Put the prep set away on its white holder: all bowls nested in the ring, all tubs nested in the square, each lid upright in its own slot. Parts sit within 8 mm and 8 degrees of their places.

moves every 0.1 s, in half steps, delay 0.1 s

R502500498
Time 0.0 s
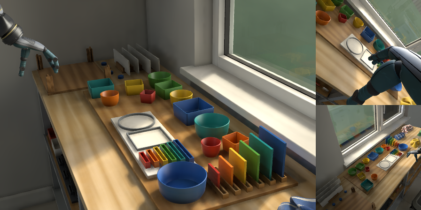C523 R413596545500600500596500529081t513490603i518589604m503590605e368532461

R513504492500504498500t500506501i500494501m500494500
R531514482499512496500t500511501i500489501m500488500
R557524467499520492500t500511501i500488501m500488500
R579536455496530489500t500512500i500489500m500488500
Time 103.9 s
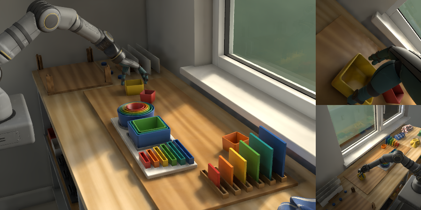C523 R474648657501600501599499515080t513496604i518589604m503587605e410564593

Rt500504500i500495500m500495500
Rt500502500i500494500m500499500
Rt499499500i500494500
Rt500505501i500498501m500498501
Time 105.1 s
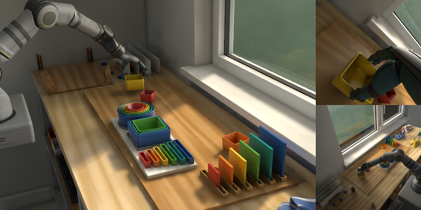C523 R475640656501600501599499515069t513501605i518582605m503583605e409561591

R516422412500494500500
R518446389500494500500e479442420
R522466376500494500500
R521484372498494500500
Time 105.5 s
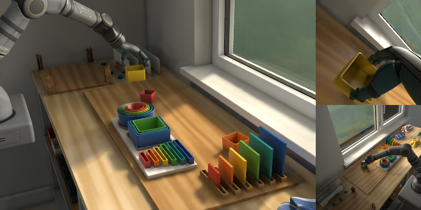C523 R477627640502600501598498518069t513501605i518582605m503583605e405550579

R523492370498494500500
R523494370500494500500
R523494368500494500500
R523494370500494500500
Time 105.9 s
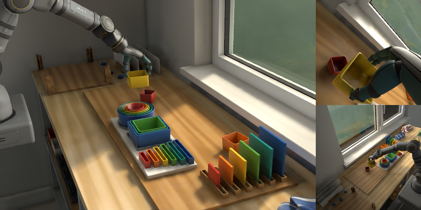C523 R481625615502600501597497522069t513501605i518582605m503583605e400543566

R523496370500494500500
R523496370500494500500
R523494370498494500500e495504420
R523494370498494500500
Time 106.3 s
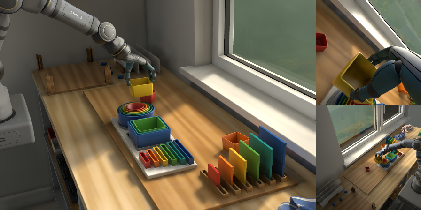C523 R485625591503600501597497526069t513501605i518582605m503583605e397541555

R525494369500494500500
R523496370500494500500
R523498370500494500500
R522504374500494500500
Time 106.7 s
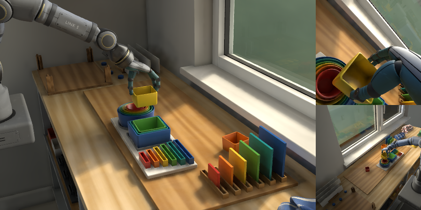C523 R489624567503600501595497530069t513501605i518582605m503583605e396544539

R519514383
R514526412
R510532443500498500500
R505524473
